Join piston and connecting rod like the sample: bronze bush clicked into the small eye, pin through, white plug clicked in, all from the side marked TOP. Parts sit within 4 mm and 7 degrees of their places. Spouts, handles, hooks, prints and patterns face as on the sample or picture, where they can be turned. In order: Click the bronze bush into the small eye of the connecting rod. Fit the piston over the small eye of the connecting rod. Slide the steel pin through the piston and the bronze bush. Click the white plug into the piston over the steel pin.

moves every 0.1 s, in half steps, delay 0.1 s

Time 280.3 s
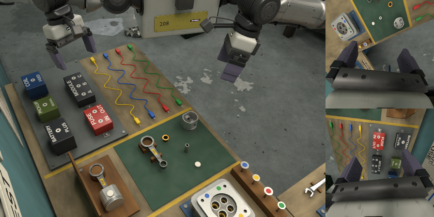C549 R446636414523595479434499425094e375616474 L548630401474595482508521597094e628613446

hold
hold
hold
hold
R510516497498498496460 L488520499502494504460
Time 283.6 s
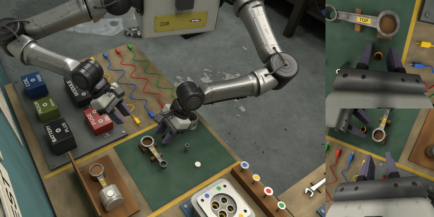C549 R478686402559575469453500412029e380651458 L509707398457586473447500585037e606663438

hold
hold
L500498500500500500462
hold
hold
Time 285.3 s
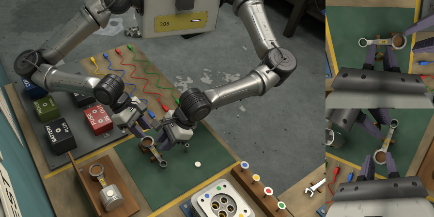C549 R496693392559575469453501412029e396673446 L508694381452586481464500593021e600654434

R518506491 L498500501
R505500497497500499500 L498500501500502500500
hold
R498500501500500500500 L500500500500500500500
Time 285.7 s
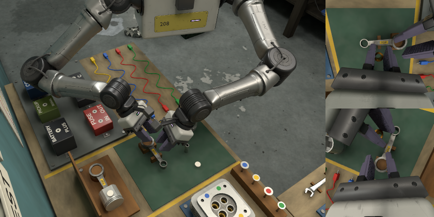C549 R499694390559574468453500412029e401677442 L508694381452586481465500593021e599654434

R500502500 L500500496
R500510500 L498502479
R498520501 L493504459
R498524501 L490506449
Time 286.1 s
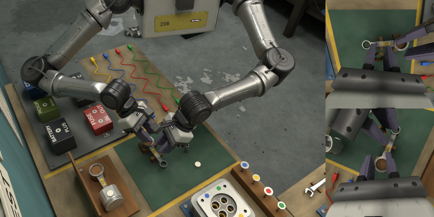C549 R499696391559574468453500412029e401678443 L508694378452586481464500593021e598654434

R498522501 L491508451
R500516500 L496510466
R500510500 L499510485
L500510496
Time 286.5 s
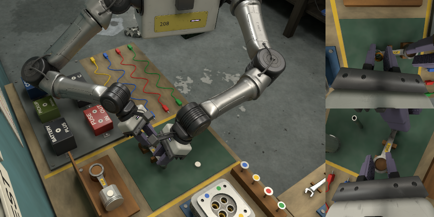C549 R499700391559574468453500412029e401679444 L506696370452586482464500593021e590654432

L500510500
R500500500 L500510500
L500508500
L502510499
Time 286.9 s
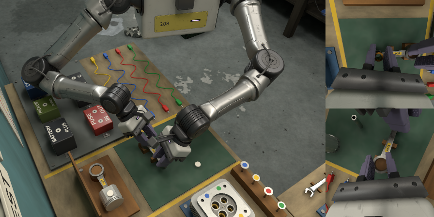C549 R499700391559574468453500412029e401679444 L506698370452586481464500593021e590655433

L500508500
L500506500
hold
hold
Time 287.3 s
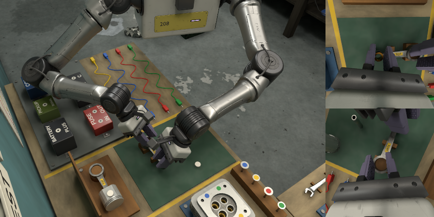C549 R499700391559574468453500412029e401679444 L506699370452586481464500593021e589656433

hold
L500500500500500500510
L500500500500500500508
hold
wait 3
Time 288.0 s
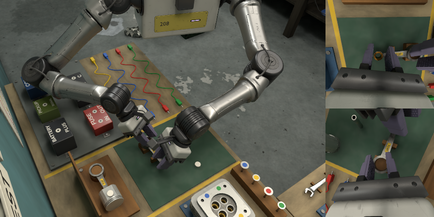C549 R499700391559574468453500412029e401679444 L506700370452586481464500593029e589656433

L500498500500500500483
hold
L500500500
hold
